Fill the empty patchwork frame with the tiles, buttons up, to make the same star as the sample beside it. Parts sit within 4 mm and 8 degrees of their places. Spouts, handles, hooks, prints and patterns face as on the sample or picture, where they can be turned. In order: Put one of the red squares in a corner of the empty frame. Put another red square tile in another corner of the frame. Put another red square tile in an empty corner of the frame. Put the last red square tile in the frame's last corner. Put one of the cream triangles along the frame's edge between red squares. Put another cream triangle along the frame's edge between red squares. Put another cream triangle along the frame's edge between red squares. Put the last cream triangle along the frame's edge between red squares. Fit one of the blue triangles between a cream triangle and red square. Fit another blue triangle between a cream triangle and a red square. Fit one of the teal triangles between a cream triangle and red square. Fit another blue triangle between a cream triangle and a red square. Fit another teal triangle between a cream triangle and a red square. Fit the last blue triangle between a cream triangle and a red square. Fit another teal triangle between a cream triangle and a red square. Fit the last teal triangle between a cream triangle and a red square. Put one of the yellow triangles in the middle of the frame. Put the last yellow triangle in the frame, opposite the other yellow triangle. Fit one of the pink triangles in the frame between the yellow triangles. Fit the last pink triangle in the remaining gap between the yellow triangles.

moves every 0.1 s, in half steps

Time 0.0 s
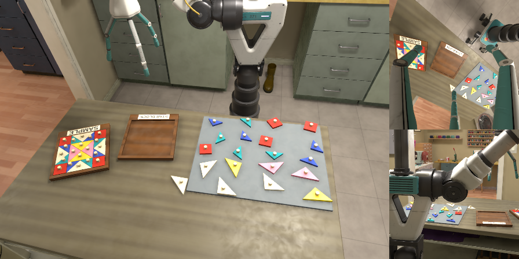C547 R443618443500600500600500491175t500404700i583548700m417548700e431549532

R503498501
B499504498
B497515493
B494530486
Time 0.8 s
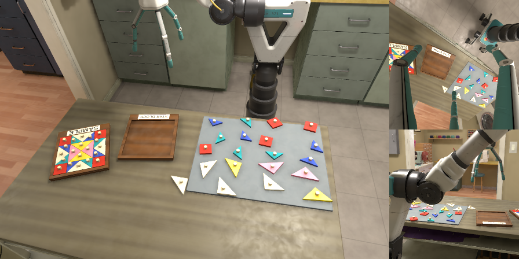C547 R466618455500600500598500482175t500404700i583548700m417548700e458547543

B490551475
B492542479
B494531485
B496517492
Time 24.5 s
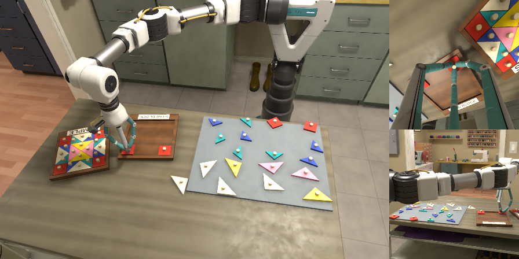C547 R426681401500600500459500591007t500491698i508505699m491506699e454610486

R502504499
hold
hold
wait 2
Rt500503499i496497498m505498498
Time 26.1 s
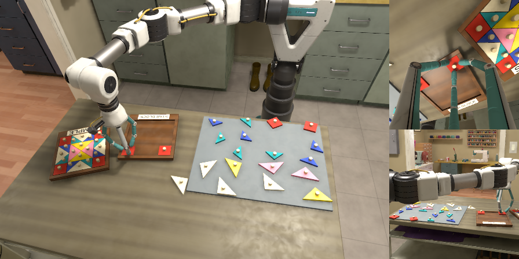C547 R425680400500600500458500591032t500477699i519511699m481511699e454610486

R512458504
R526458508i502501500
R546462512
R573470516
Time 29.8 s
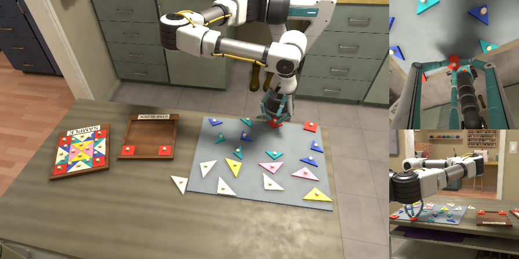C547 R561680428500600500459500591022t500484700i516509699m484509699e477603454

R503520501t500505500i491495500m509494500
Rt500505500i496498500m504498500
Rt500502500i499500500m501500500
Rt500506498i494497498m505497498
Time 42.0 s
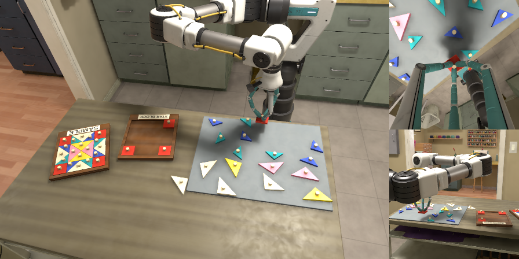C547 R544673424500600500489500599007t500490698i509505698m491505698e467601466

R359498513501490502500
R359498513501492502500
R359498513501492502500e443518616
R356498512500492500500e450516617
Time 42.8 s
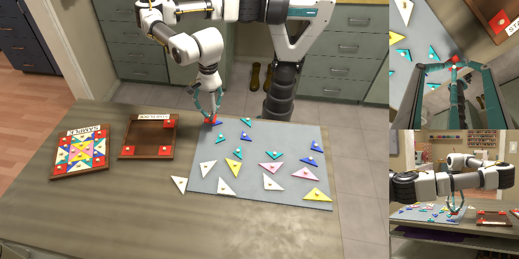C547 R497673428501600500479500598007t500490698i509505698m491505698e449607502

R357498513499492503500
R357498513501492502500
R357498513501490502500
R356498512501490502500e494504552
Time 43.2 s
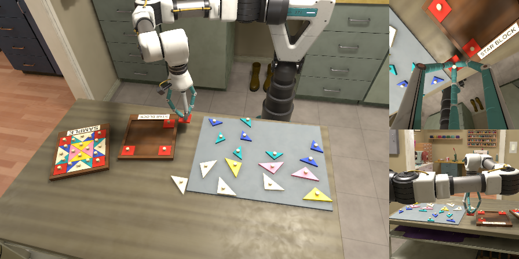C547 R474673429501600500474500597007t500490698i509505698m491505698e447610513

R357496513499490503500
R357496513499492503500
R359498513501492502500
R367502512501492502500
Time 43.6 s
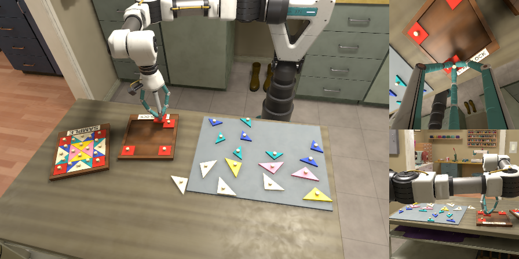C547 R450673431500600500469500595007t500490698i509505698m491505698e447611520

R381506510500490500500
R402510509498490501500
R423512509499492503500
R447510507499494503500
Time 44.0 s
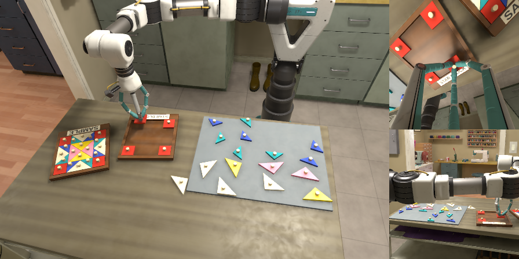C547 R433675433501600500465500594007t500490698i509505698m491505698e447611520

R468506504
hold
R496500501501498502500
hold
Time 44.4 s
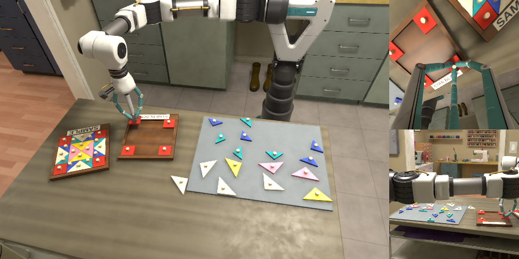C547 R428676433500600500463500593007t500490698i509505698m491505698e447612520

R503498501
hold
hold
R503506501
R502514499498502501500
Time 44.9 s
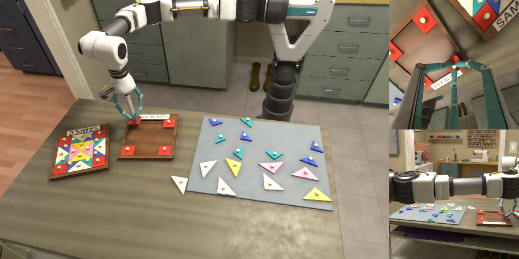C547 R428676433500600500463499593007t500490698i509505698m491505698e447612520

R502520499
R503522501
R501518504
R499514504
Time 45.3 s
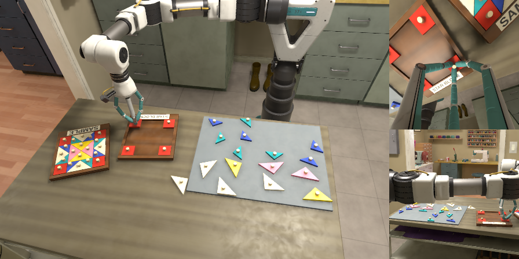C547 R428680433500600500463500593007t500490698i509505698m491505698e447612521

R499508504
R501504504
R501502504
hold
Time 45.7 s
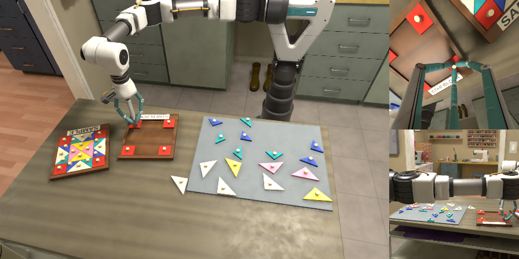C547 R427681433500600500463500593007t500490698i509505698m491505698e447613521

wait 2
Rt500504499i494497498m506497498
Rt500501499i498499499m502499499
Rt500499500i501500500m499500500
Rt500499500i501501500m499501500
Rt500498500i502501500m499501500
Rt500499500m499501500
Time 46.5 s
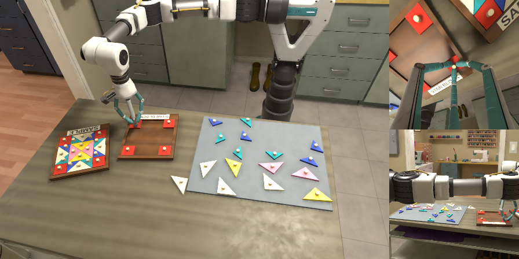C547 R427682433500600500463500593012t500488698i511506698m489506698e447613521

Ri501500500
hold
R504490501t500494500i504503500m495503500
R504478501t500488501i509506501m490506501
R506466500t500489501i509505501
R509458497i506503501m494503501
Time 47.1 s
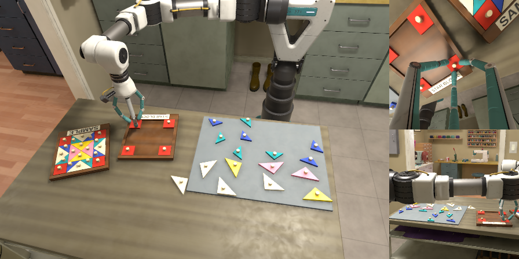C547 R427679433500600500463500593032t500477699i519511699m481511699e447613521

R520458485
R538464469m499501500
R559470449e503484451
R580478429e507484430
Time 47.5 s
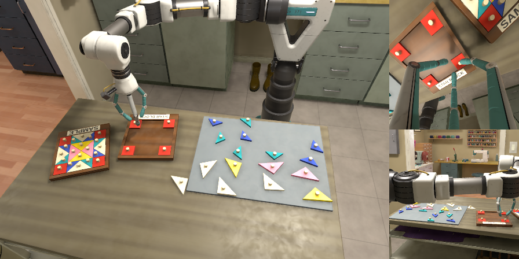C547 R432674429500600500463500593037t500475699i521512699m478513699e447611517

R596484416e510482421
R607490408
R611494402
R614496399
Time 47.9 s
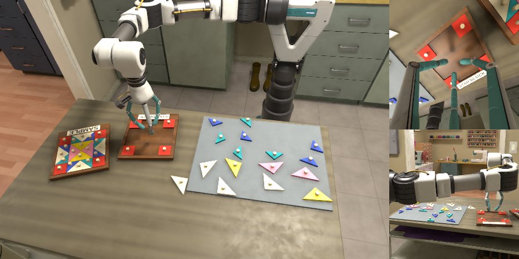C547 R448672415499600500463500593037t500475699i521512699m478513699e449608503

R614496399
R614498399
R615498401
R615498401e550490391
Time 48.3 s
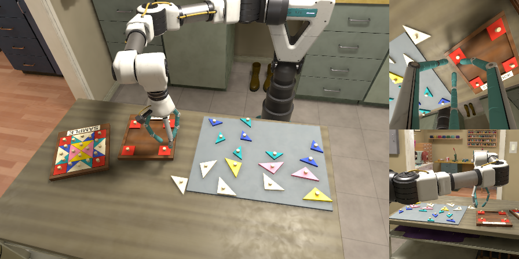C547 R465672398500600500463500593037t500475699i521512699m478513699e455607486

R617496400
R616496399
R614498399
R614498399
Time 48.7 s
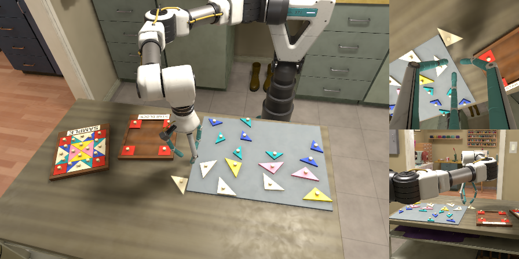C547 R483672381500600500463500593037t500475699i521512699m478513699e465605468

R610504405
R603512411
R591520424
R574526438
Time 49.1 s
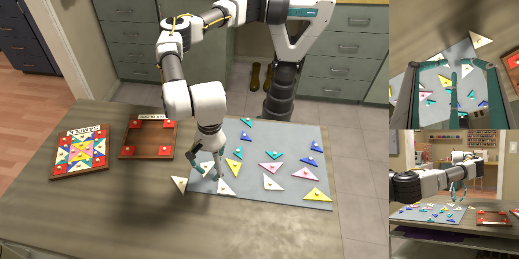C547 R500674366500600500463500593037t500475699i521512699m478513699e478606452

R555526455
R537522471
R522514484
hold
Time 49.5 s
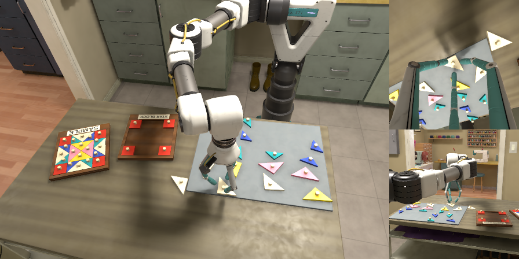C547 R507678360500600500463500593037t500475699i521512699m478513699e485608446

hold
R503498501
hold
hold
R501508502t500506500i495497500m505497500
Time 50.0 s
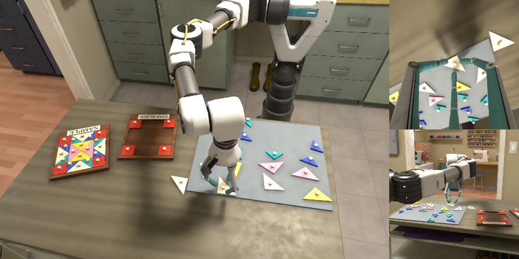C547 R507679359500600500463500593037t500475700i521512699m478513699e485608446

R501518504t500511500i490494500m509494500
R501522504t500512500i490494500m510494500
R503518501t500501500i498499500m502499500
Rt500506498i493496497m507496497
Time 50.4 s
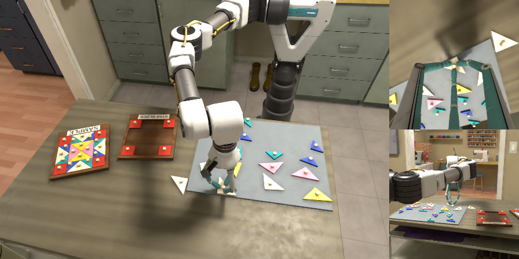C547 R507682359500600500463500593016t500485699i512507699m487507699e485609446

Rt500503500i498499500m502499500
Rt500504501i497498501m503499501
Rt500499500i499500500m501500500
Rt500504498i494496497m506496497
Rt500506497i492495496m508495496
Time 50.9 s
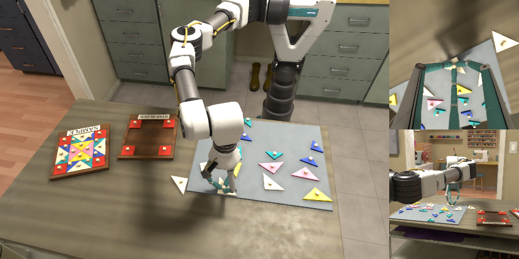C547 R507683359500600500463500593009t500489699i509505699m490506699e485610446

hold
Rt500507498i491495497m508495497
hold
hold
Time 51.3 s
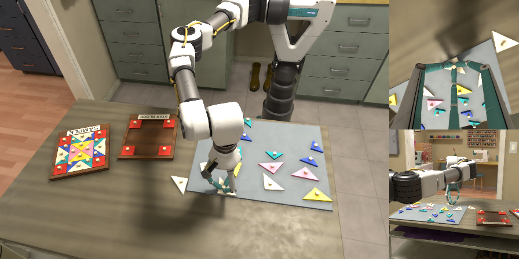C547 R507683359500600500463500593007t500490699i508505699m491505698e485610446

R503486503
R501472504
R498460507500504500500
R494454513500510500500
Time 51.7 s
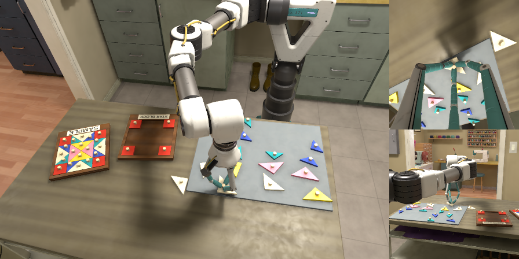C547 R507680359500600500464500593007t500490699i508505699m491505698e485608446

R483456525500516500500
R470464542500522500500
R451474562500526500500
R435480578500528500500
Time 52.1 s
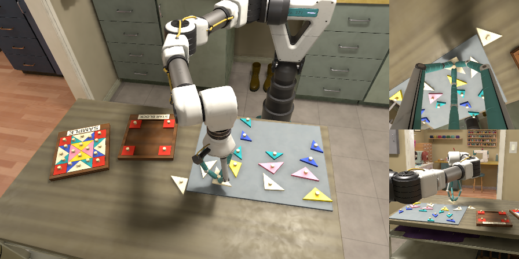C547 R503674365500600500474500597007t500490699i508505699m491505698e479606451

R425486592502528499500e421494585
R421492598502528499500e421494593
R418496603502526499500e424500597
R418498603502526499500
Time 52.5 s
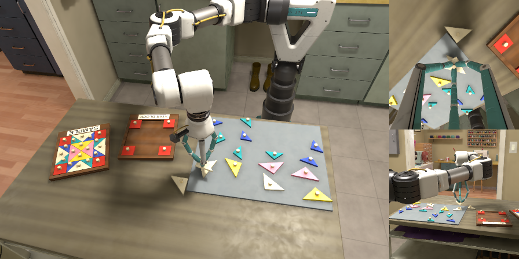C547 R490673379500600500489500599007t500490699i508505699m491505698e466605466

R418498603502526499500
R417498601500528500500m509496497
R417496601500528500500
R419498600500528500500
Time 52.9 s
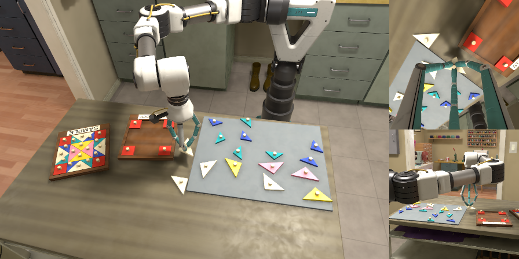C547 R476673396500600499504501600007t500490699i508505699m491506698e456606483

R424502595502528499500
R431506586503528501500
R443510571503526501500
R457512556501524502500
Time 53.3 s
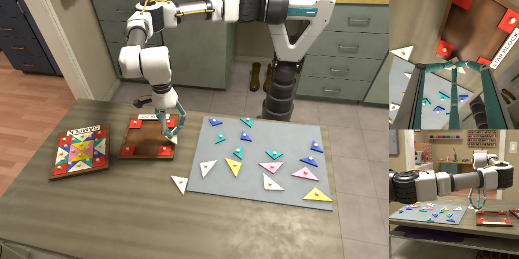C547 R464674410500600500520500598007t500490699i508505699m491506698e450608498

R471510541500518500500
R483508527500514500500
hold
R498500507
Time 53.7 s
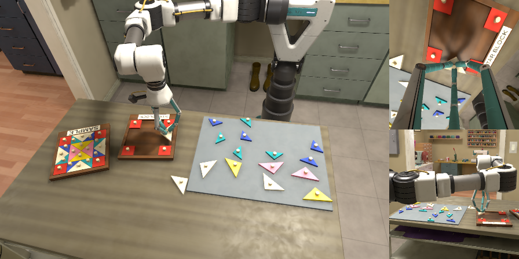C547 R460676415500600500528500596007t500490699i508505699m491506698e449609503

hold
hold
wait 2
R503506501500502500500
R503516501
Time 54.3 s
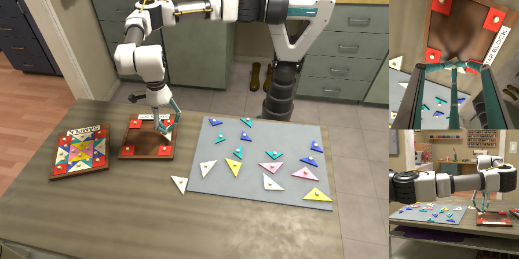C547 R460676415500600500529500596007t500490699i508505699m491506698e449609504

R503522501
R503522501
R503518501t500506498i491496496m508495497
R504514501
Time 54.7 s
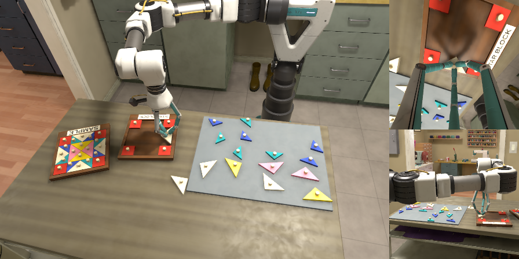C547 R460680415500600500530500595007t500490698i508505699m491506698e449611504

R504510501
hold
R505502503
hold
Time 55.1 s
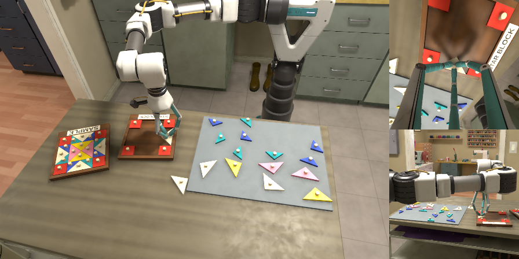C547 R460682415500600500530500595007t500490698i508505698m491505698e449611504

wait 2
Rt500503499i496498498m504498498
Rt500501500i499500500m500500501
Rt500499500i501500500m499500500
Rt500498500i501501500m499501500
Rt500498500i502501500m498501500
Ri501501500
hold
Rt500499500
